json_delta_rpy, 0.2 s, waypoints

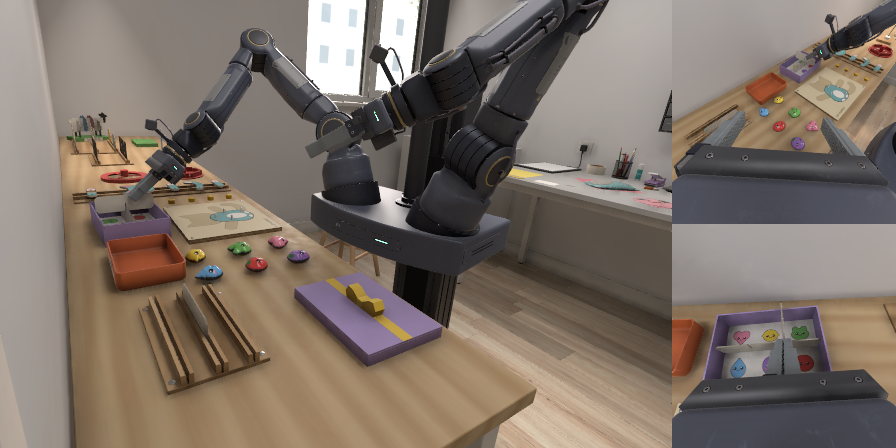R 539 -396 851, 73 -11 -67, -15 -99 0, 1. L 392 76 1022, 45 -72 -53, -87 -49 -6, 110. Base. Camera 869 554 1115, -70 -64 -32, -69 72 7

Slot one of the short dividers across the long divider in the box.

{"right": {"position": {"x": -0.1, "y": -0.1, "z": -5.6}, "grip": 0.00}, "left": {"position": {"x": -0.1, "y": 0.1, "z": 0.0}, "rotation": {"roll": 0.0, "pitch": -0.1, "yaw": 0.0}}}
